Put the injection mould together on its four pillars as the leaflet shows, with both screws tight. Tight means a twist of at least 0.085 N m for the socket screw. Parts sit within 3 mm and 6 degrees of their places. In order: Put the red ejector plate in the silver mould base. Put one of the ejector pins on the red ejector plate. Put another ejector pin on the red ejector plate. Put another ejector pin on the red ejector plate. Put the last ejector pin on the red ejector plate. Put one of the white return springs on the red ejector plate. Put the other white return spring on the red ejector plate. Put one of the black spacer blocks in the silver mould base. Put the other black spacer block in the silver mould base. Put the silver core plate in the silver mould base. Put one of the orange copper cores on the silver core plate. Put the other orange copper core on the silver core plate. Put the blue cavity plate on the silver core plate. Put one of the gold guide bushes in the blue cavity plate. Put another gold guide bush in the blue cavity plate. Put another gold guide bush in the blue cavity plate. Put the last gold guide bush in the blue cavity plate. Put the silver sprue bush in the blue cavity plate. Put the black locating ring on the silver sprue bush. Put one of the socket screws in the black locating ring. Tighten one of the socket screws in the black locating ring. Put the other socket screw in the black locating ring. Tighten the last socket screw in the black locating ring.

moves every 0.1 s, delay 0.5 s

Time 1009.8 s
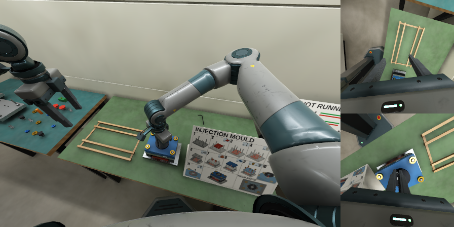C548 R487638318500600500453500588009e562544346 L400586326500600500487500599084e344512262

R501499500500569500500
R501499500501569500500
R502499500500569500500
R502499500500569500500e502511499
R502499500500569500500
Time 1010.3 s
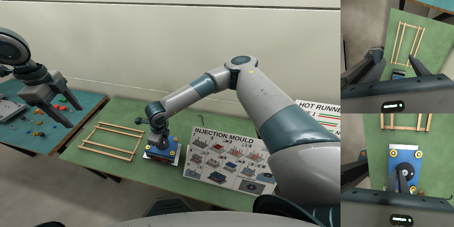C548 R487640318500600499552500585009e564550346 L400587326500600500487500599084e344513262

R502499500500570500500
R501499500500569500500e502512499
R501499500500553500500
R501498500500530500500
hold
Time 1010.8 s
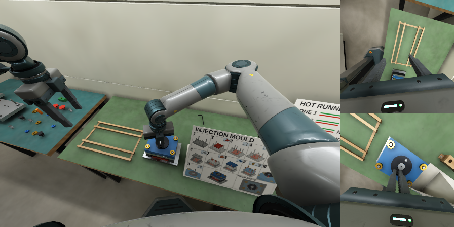C548 R487638318500600499600500498009e565553346 L400586326500600500487500599084e344512262

hold
hold
R502498500501497500510
R502498499501490500507
R501499499501471499500
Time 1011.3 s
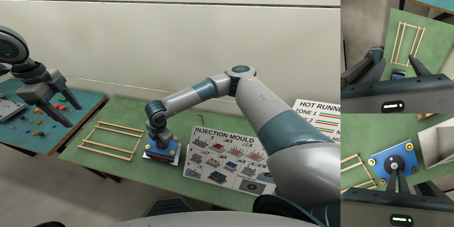C548 R487639318499600499570500428009e566557346 L400586326500600500487500599084e344513262

R501500498500450499500
R501500499500435500500e497487501
R501499499500430500500
R501499499500429500500
R501499498500429500500
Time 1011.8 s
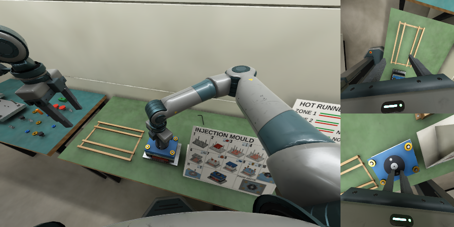C548 R487638318499600500573500432016e566556346 L400586326500600500487500599084e344513262

R501499499500429500500e497488501
R501499499500428500500
R501499499500428500500
R501499499500428500500e497490500
R501499499500429500500
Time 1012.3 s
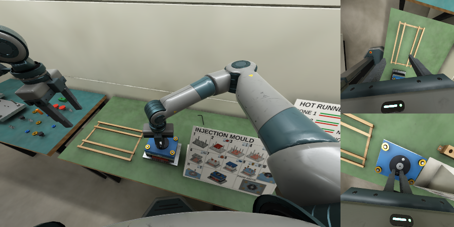C548 R487638318500600500599500511016e564552346 L400586326500600500487500599084e344513262

R501499499500429500500e497489500
R501499499500429500500
R502499499500429500500e498488500
R501499499500429500500
R501499499500429500500
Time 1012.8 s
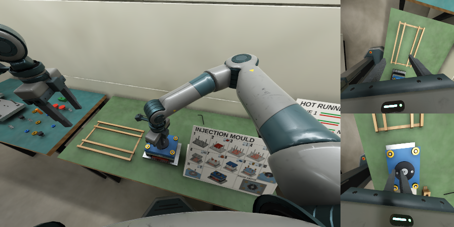C548 R487638318501600500537500593016e563547346 L400585326500600500487500599084e344513261

R501500499500428500500
R501499499500428500500e497491499
R501499499500428500500
R501499499500429500500
R501499499500429500500e496491499
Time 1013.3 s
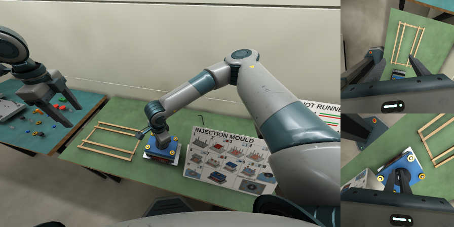C548 R487639318500600500429500570016e561543346 L400587326500600500487500599084e344513262

R501499499501429500500
R501499499501429500500
R501500499501429500500
R501499499500428499500e495492499
R501499499500432499484
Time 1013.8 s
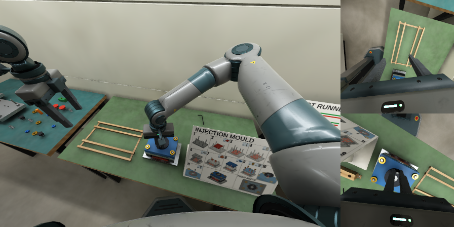C548 R487638318499600500404499470016e560538346 L400586326500600500487500599084e344513262

R501499499500449500500
R501500499500474500500
R502500500500511500500e499500500
R502500500500541500500
R502500500500561500500
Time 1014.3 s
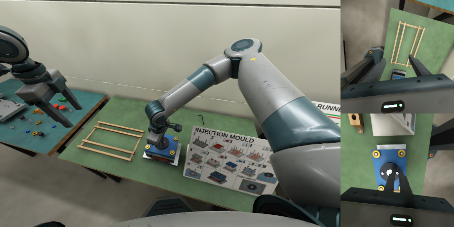C548 R487638318500600500480500402016e558534345 L400586326500600500487500599084e344513262

R502500500501568500500
R502499500501570500500e503508501
R502499500500570500500
R501499500500570500500
R502499500500569500500e504508501
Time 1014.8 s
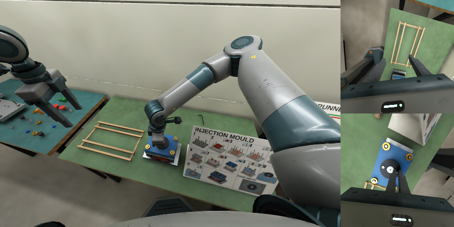C548 R487639318500600499485499401009e559535346 L400586326500600500487500599084e344513262

R501499500500569500500
R501499500501569500500
R502499500501570500500e504510501
R501499500501570501500e502509500
R502499500500569501500
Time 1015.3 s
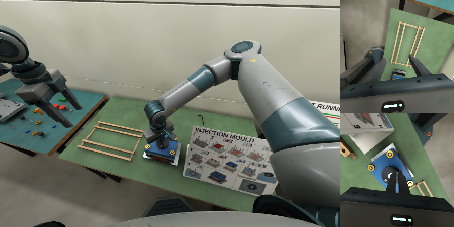C548 R487638318500600500407500463009e560538346 L400586326500600500487500599084e344513262

R501499500500569501500
R501499500500569500500e504509501
R502499500500569500500
R501499500501570500500
R501499500501570500500e503510501
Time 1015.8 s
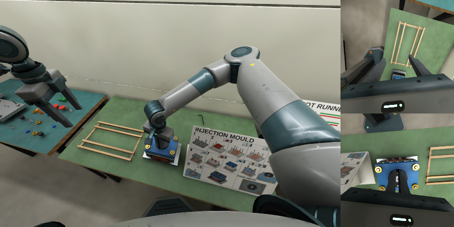C548 R487638318500600500416500553009e561541346 L400586326500600500487500599084e344513262

R501499500501570500500
R501499500500569500500e503509500
R501499500500569500500
R501499500500569500500
R501499500501569500500e504511500
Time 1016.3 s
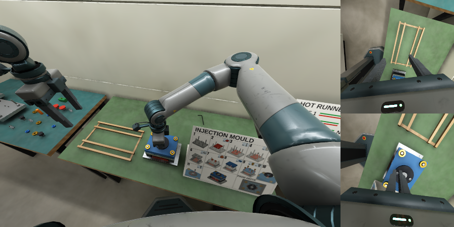C548 R487639318500600500514500599009e563547346 L400586326500600500487500599084e344513262

R501499500501569500500
R501499500501569500500e504510500
R501499500500570500500
R501499499500569500500
R501499498500553500500e501510499
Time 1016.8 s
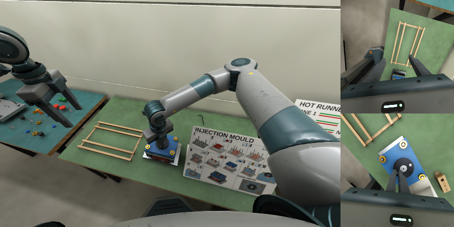C548 R487639318500600499593500538009e564552346 L400586326500600500487500599084e344513262

R501499498501531501500
hold
hold
hold
R501499499499500500510
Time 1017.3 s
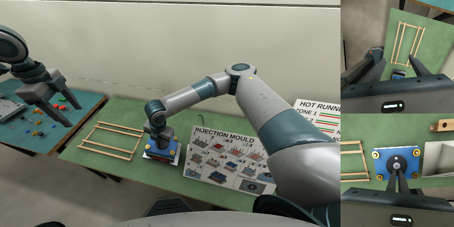C548 R487638318500600499580499440008e565556346 L400586326500600500487500599084e344513261

R501499499499500500507
R501499499
R501493499
R502486500
R512477508501497500500
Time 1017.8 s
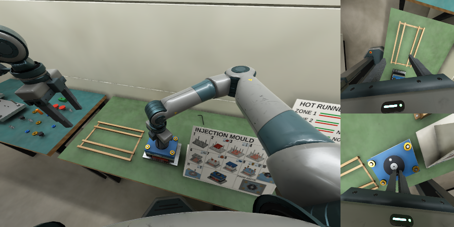C548 R487639318500600500568500427008e566557346 L400586325500600500487500599084e344513261

R525473519500493500500
R538474532500489500500
R548479540500487500505e556480491
R552487544500485500500e557483487
R553493545500485500500e556490485
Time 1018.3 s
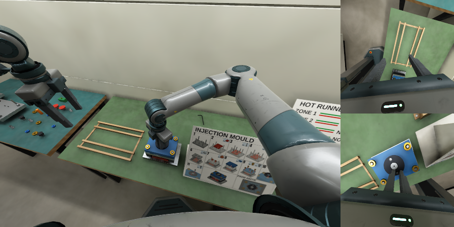C548 R487636318500600499569500427015e567554346 L400586326500600500487500599084e344513262

R553499545500485500500 Le501502502
R553503545501485500500
R552512543501485499500
R550520542501485499500e534509484
R548529540501486499500e530511485
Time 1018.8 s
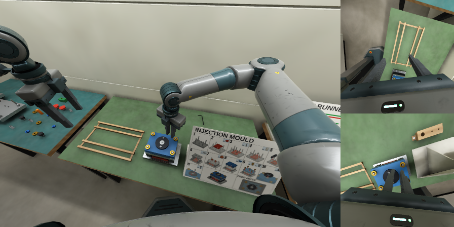C548 R504628334500600499580500440020e590547342 L400587326500600500487500599084e344513262

R547534540501487500500
R547535539501487500500
R547535539501487500500
R546535539501487500500
R546535539501487500500
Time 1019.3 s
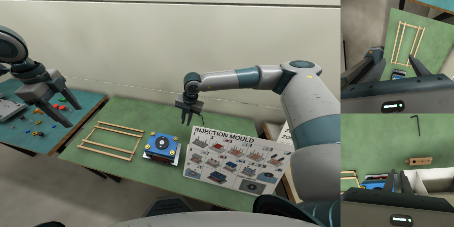C548 R526632353500600499592500460020e608549334 L400586326500600500487500599084e343513261

R545535539501487500500
R544533538501487500500
R535529530501489500500
R524523520501493500500e496511501
R512514510501496500500e496504502
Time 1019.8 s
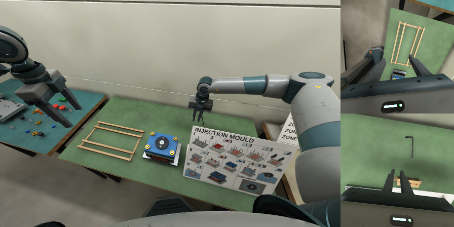C548 R546647370500600499598500479020e617557329 L400586325500600500487500599084e343513261

R505506504e496503502
R501501501e497500502
Re498501501
hold
hold
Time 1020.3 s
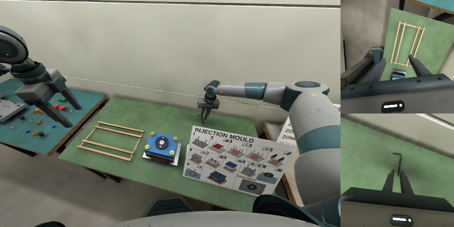C548 R561661384499600499600500494020e617562327 L400586325500600500487500599084e343513261

hold
hold
hold
hold
hold
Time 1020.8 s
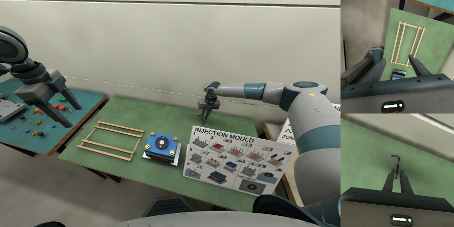C548 R562661385500600500600500495020e617562328 L400586325500600500487500599084e343513261

hold
hold
R500499499
R499499499
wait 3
R501505498501500500500
R501510498
R501513497
R500513498
R500511499
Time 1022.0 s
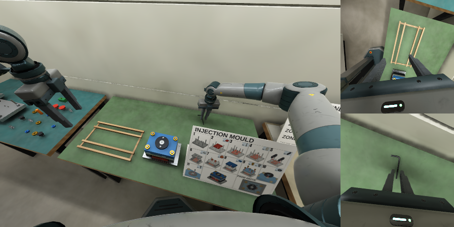C548 R562661385500600500600500495020e617562328 L400586325500600500487500599084e343513261

R500509499
hold
hold
hold
R501500499500500500480
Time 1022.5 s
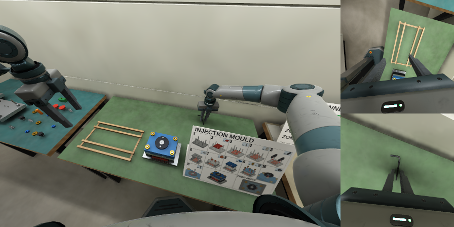C548 R562666384500600500600500495020e616565328 L400586325500600500487500599084e343513261

hold
hold
hold
hold
hold
R500491499
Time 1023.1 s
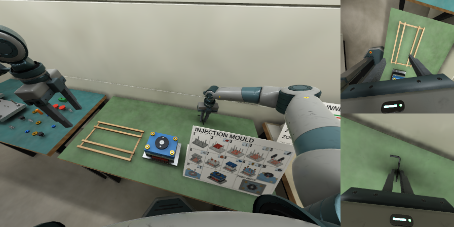C548 R562668384500600500600500495005e616566328 L400586325500600500487500599084e343513261

R499482499500498499500
R494473498500491497500
R487470497500481495500
R480471496501470493500
R475473496502464491500
R472475495503460491500
R472476496504459491500e478480514
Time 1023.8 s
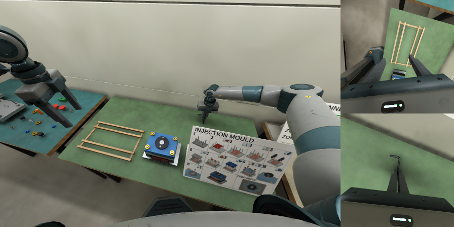C548 R561665384500600500600500497004e616565327 L400586325500600500487500599084e343513261

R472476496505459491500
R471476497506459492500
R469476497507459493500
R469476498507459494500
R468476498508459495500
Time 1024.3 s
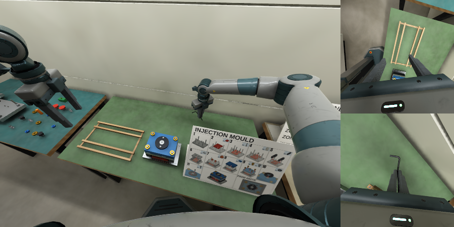C548 R551652383511599507587487548004e610556333 L400586325500600500487500599084e344513261

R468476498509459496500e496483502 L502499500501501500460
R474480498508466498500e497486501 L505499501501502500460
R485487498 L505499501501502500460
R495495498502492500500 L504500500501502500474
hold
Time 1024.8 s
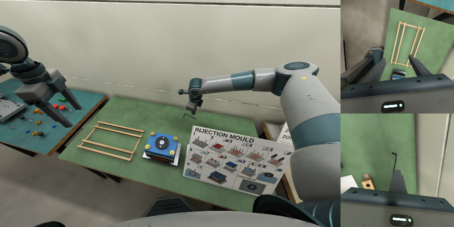C548 R537642382512596525540472587000e604548336 L400586325500600500487500599084e344513261

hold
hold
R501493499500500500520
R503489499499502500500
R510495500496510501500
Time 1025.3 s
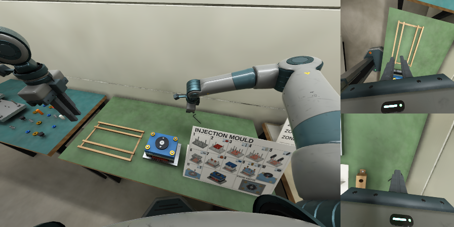C548 R530638382505594535512465593000e604545336 L401587326500600501489499599022e344513262

R518509502492519502500
R526524504489528504500
R529533504488533505500
R531538504487535507500
R531539504488535508500
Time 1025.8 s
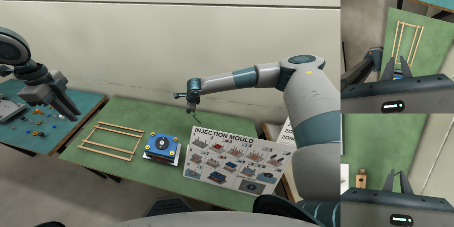C548 R531636382506594533515466593020e604544336 L401587326500600502489499599022e344513262

R530538505489535509500e507527495
R527536504491533510500e508525494
R521530503493525508500
R513523502496516505500
R506513501499508503500
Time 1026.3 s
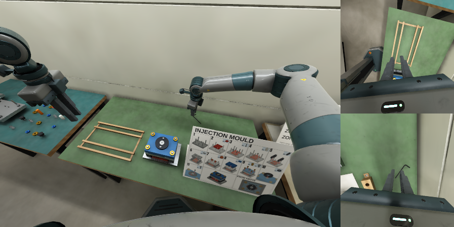C548 R543649384509599512559486580020e606553335 L401587326500600501489499599022e344513262

hold
hold
hold
hold
hold
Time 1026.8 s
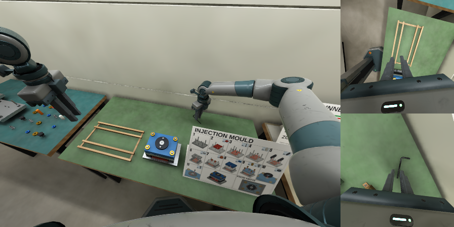C548 R551662385501600500583500556020e609561333 L401587326500600502489499599022e343513262

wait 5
R502504499
R504510499
R505514499
R504513500
R502511500
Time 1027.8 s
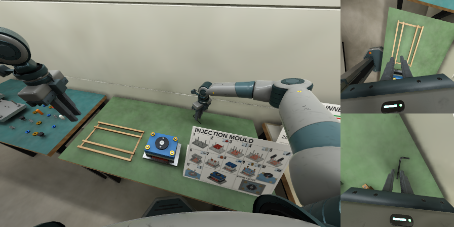C548 R551662386500600500584500555020e609562332 L401587326500600501489499599022e344513262

R501509499
hold
R500501499500500500500
R500499499
R500499499500500500480
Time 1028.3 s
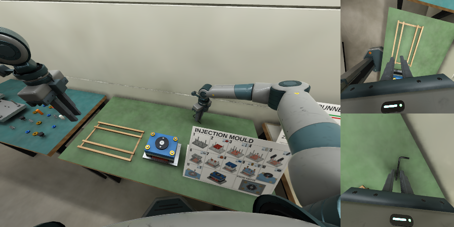C548 R552667386500600500584500555020e609564332 L401587326500600501489499599022e344513262

hold
hold
hold
hold
hold
R501491499
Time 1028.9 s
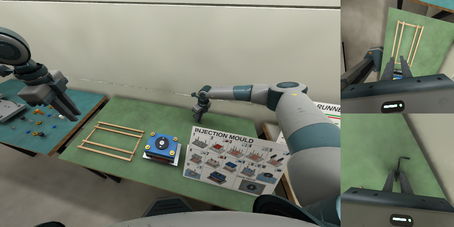C548 R552669386500600500584500555018e609566332 L401587326500600501489499599022e344513262

R499482498499501500500 L502499499500499500500
R487468493497503504500 L508500503498495500500
R474460487495506508500 L516502507495490499500
R460455481493508512500 L529504515490482498500
R452455478492510515500 L541506522487475497500
R447456476491511517500 L550507527485470495500e539485558
R447455476491512518500 L554507529486468493500
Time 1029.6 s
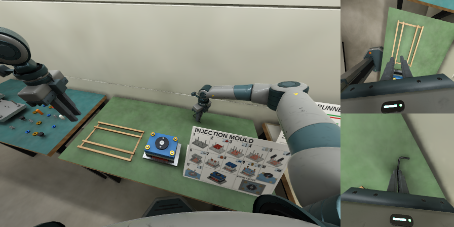C548 R552665386500600500584500554004e609563332 L401587326500600501489499599022e344513263

R446454476492511518500e500493501 L554507529487467491500
R445453476493511518500 L554506528487467490500
R444453476494511518500 L554506529488467488500
R444453477494512519500 L555506531489467487500
R445453478495512519500 L556506533491467486500e518516527
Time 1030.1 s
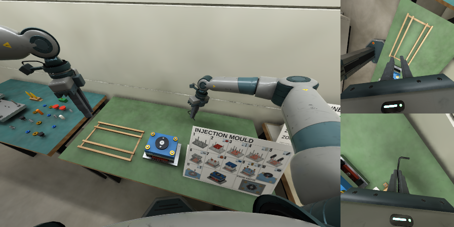C548 R536649379483598492588519543004e611559332 L414589333505599487462514592022e354508279

R445453478495512520500 L556506534493467485500e515516523
R447453478496511519500 L555505534494467484500
R450456479497510518500 L554505535495467484500
R462468484498508514500 L554505536497467483500
R475483489499505510500 L553506536499468483500
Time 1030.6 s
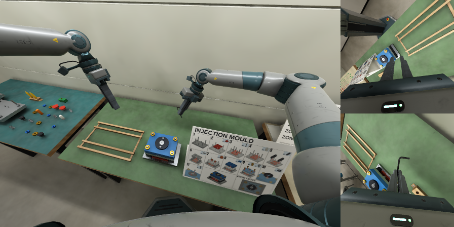C548 R512629369456589488586545525004e612556331 L437592346529593476428538558022e367510297

R488494495 L551511531500473485500
L547516525501479489500
L538518516501487493500
L527517508
L514510502
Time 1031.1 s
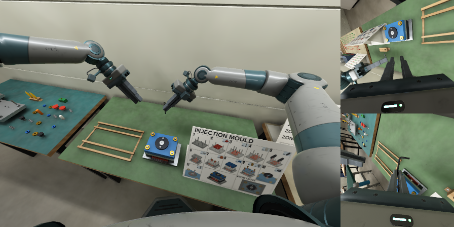C548 R489610360432573493573568508004e612557331 L463596363560579490422561511022e372519306

L506504499
hold
hold
hold
hold
